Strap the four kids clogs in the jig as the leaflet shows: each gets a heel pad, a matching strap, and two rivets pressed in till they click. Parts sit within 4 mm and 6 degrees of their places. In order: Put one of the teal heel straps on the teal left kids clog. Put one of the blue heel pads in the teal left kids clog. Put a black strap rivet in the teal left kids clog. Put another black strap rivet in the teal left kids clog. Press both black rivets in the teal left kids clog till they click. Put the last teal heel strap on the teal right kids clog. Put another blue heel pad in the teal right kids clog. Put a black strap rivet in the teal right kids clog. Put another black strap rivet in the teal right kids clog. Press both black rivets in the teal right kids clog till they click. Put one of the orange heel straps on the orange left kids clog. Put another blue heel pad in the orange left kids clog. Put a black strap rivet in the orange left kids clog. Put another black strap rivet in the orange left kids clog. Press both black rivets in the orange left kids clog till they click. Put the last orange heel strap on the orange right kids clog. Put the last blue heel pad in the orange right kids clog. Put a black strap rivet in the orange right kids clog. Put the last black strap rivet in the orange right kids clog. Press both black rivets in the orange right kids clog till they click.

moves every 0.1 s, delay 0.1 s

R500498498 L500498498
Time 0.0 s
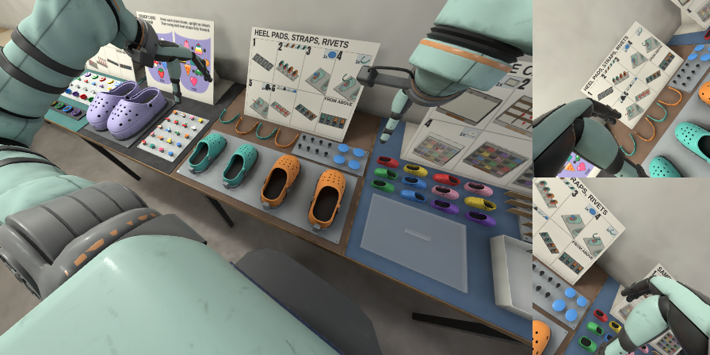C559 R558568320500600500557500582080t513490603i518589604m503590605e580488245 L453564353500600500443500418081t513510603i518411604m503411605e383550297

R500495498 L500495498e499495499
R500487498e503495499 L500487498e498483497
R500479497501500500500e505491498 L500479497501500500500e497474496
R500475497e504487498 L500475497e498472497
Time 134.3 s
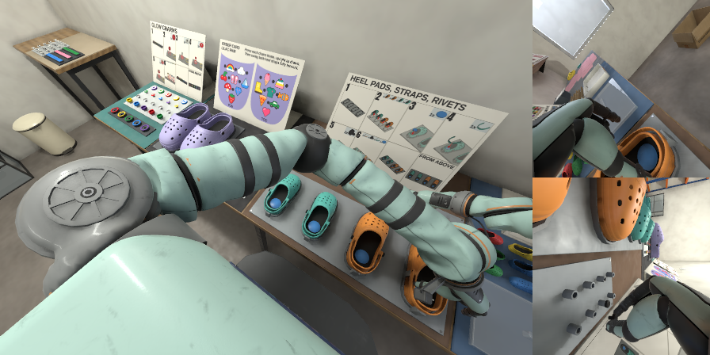C556 R612636320521579558406500533001t513530605i513551605m506537556e617547239 L591626251502600501417501556054t513506604i513415605m506463562e516566309

R500494497499503503500 L493492505501500499500t500494500i500505500
R503489494497506505500 L488486512503501497500t500488500i500511500
R506484492495508508500 L486483523505503495500t500488500i500511500
R508480490494510510500 L486484534507504494500t500489500i500511500
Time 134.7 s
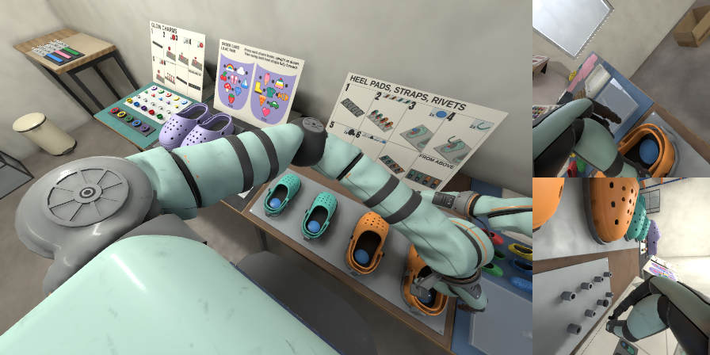C556 R613633318519582554408496539001t513530605i513550605m506537556e618543238 L588622256505600505418502557042t513498605i513423606m506463562e512562316

R509479488493511511500e503483492 L489488542507504494500t500488500i500512500
R510479487492511512500e505487487 L492492546507504494500t500488500i500511500
R509481485492511512500e506491486 L495495547508504494500t500489500i500511500
R509483484493512512500e505491487 L497497547508504494500t500491500i500505500
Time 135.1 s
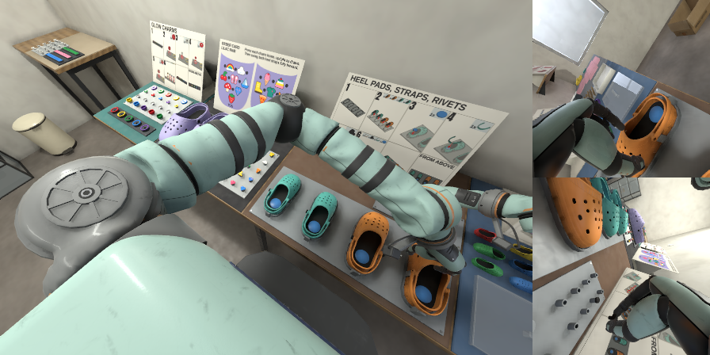C557 R617625312512590542418486555001t513530605i513550605m506537556e621536231 L585617275516598515422503563023t513485605i513436606m506463562e502559327

R508486482493512512500e504491487 L499498547508504494500t500498500i500506500
R506489480493511512500e505495485 L502500547508503494500t500497500
R505491478493511512500e506498482 L506501547507503494500t500498499i500505499
R505493476492512512500e505497481 L511502546507504494500t500498500i500502500
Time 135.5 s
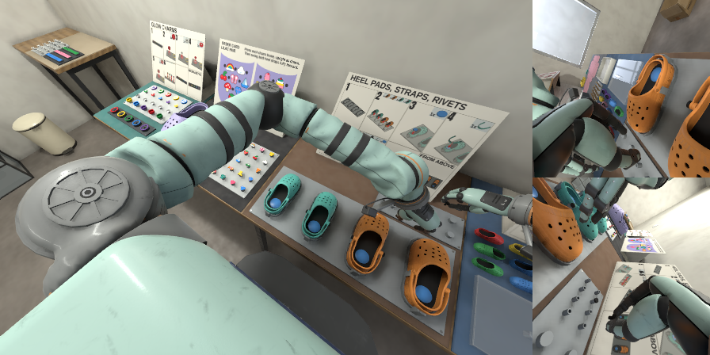C557 R621620303502595531432478571001t513530605i513550605m506537556e623532223 L586618297526593525426502567014t513479605i513443606m506463562e494558332

R505494476492512512500e504498482 L515505543508504493500t500497499i500504499
R505495476493511512500e504499482 L519509540508504493500t500495499i501506499m500500498e500506498
R504496475493511512500e504501480 L522515535508504493500t499500500i500499500m499500500e510520489
R504495475493512512500 L524521530509504493500
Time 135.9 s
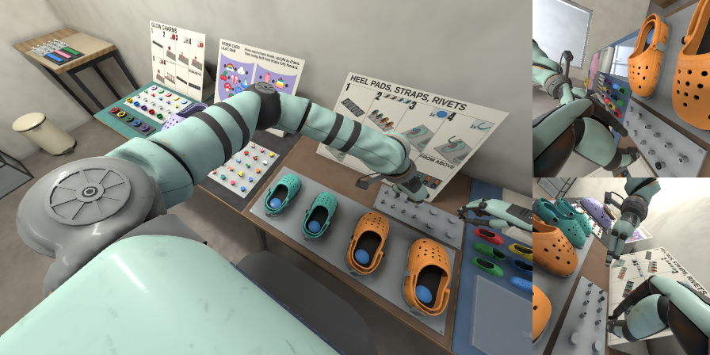C557 R623618292488597520451476584001t513530605i513550605m506537556e625531213 L594621316537587533431502572007t513475604i513448605m506463561e496562330

R504494475493512512500e503498481 L521527519508503493500t500502501m500500501
R504496475492511512500e503502480 L517532508506502494500
R504496475492511512500e502502482 L510527502504501496500
R504496475493512513500e501501482 L503519500502501498500
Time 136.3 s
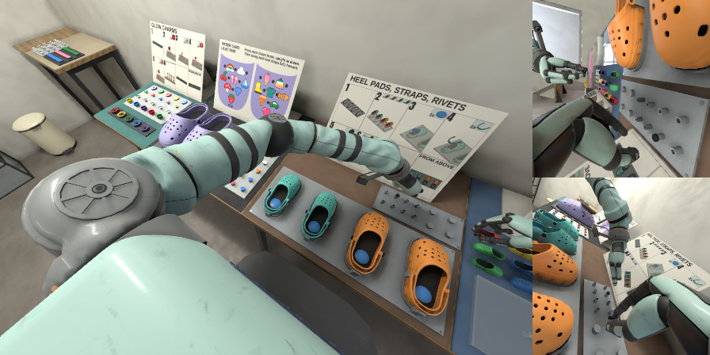C556 R625617282475596514469479593001t513530605i513550605m506537556e626531206 L603632324545581539434500575011t513477605i513444605m505463562e500573323

R501496476493512512500e500501480 L500508499
R497497477492511512500e500503481
R494497478492511512500e499502482
R492498478493511512500 L498498498
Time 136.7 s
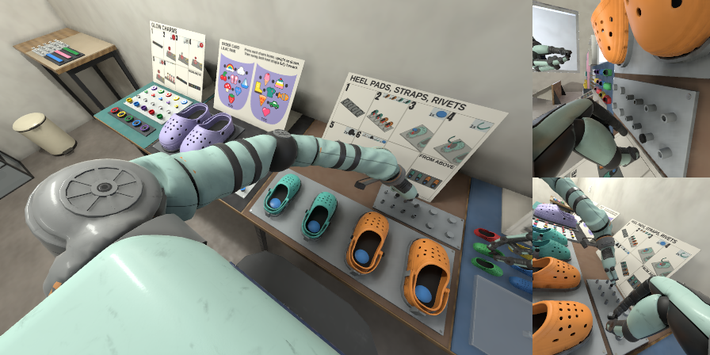C556 R625616270457590509493487599001t513530605i513550605m506537556e625531194 L605638324546579540435500576011t513477605i513444605m506463562e502578319

R488499479493511512500
R485499480493512512500e497500481
R484500481492512512500e497503481
R484502482492511512500e497501485
